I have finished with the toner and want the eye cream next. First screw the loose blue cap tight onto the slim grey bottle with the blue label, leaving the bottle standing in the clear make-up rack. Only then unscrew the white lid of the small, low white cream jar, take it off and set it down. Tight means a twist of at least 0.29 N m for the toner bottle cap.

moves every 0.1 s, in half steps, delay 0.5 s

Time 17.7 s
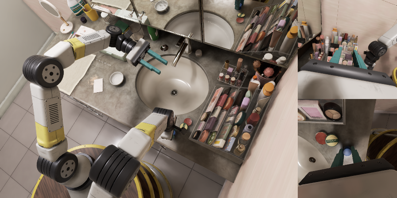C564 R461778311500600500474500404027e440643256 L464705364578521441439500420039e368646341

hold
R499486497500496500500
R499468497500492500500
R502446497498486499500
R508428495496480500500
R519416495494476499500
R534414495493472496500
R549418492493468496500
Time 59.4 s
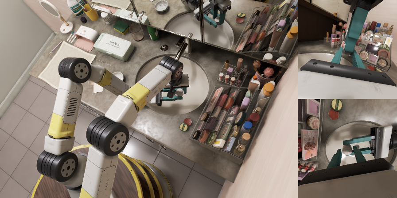C564 R474757357501600503400501501042e425664285 L477762356600500493493500400033e376680360

R499500497500500500460
hold
R499498497500500500490
R499498497500500500490
R499498497502500501490
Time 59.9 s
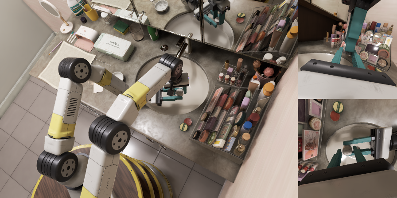C564 R474757357501600500400501500042e425666286 L477762356600500493493500400033e376680360

hold
hold
hold
hold
hold
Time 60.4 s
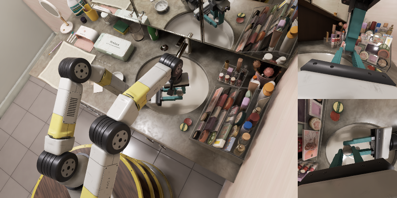C564 R474757357501600500400501500033e425666286 L477762356600500493493500400033e376680360

R499498497500476500500
R499498497500432500500
R499498497500400500500
R499498497500392500500
R500498496500392500500
